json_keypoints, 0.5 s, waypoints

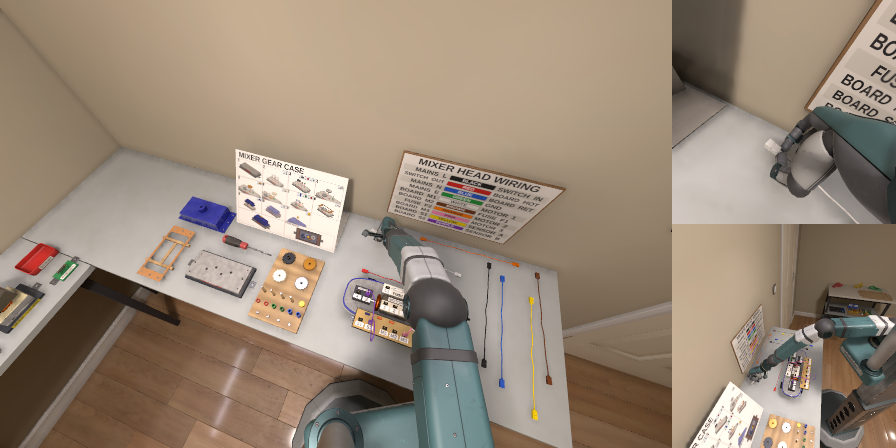R 178 725 37, -25 16 -96, 54 84 0, 0, tips 18 37 107, 18 58 109, 7 45 62. Base. Head 82 58. Camera -50 241 930, 7 52 -85, 99 -14 0
{"arm": {"points": [207.7, 705.2, 152.0, 172.7, 716.3, 37.3, 183.6, 733.1, 37.3], "thumb": [18.4, 37.0, 106.7], "index": [18.2, 57.7, 108.7], "middle": [6.7, 44.5, 62.2]}, "base": [0.0, 0.0, 0.000], "head": [1.432, 1.014]}

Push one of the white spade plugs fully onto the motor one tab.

{"arm": {"points": [212.9, 701.1, 186.5, 178.0, 712.4, 71.8, 189.0, 729.1, 71.9], "thumb": [18.4, 49.0, 98.8], "index": [21.2, 44.7, 99.7], "middle": [6.7, 44.7, 60.9]}, "base": [0.0, 0.0, 0.001]}
